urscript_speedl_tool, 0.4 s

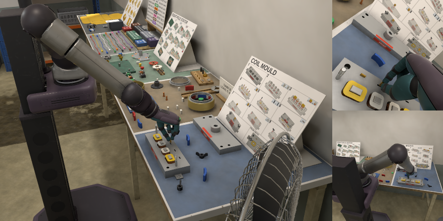R -11 649 1032, 7 100 -1, 96 -7 28, 0, tips 15 41 124, 16 55 126, 6 45 66, -10 42 58, -21 41 53. Base. Camera 706, -2 46 89, 100 4 0

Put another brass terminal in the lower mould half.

speedl(in_tool([0.003, -0.001, 0.004, 0.00, 0.00, 0.10]), a=5)
rq_move(255)
set_thumb([0.000, 0.000, 0.000])
set_index([0.000, 0.000, 0.000])
set_middle([0.000, 0.000, 0.000])
set_ring([0.000, 0.000, 0.000])
set_little([0.000, 0.000, 0.000])
set_base([0.000, 0.000, 0.000])
